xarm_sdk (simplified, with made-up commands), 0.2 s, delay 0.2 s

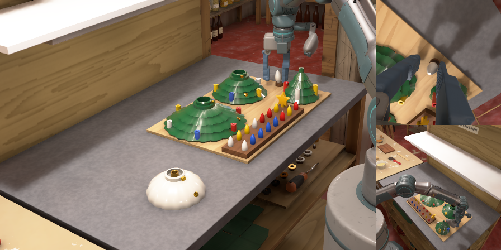R 659 -319 36, 0 0 -100, -77 -64 1, 40. Camera -447 891 690, 72 -53 -45, -61 -79 -6
arm.set_servo_cartesian([658.5, -318.8, 36.1, 179.7, 0.0, -50.5])
arm.set_gripper_position(382)

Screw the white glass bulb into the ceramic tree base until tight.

arm.set_servo_cartesian([658.9, -319.1, 36.7, 179.7, 0.1, -50.5])
arm.set_gripper_position(0)
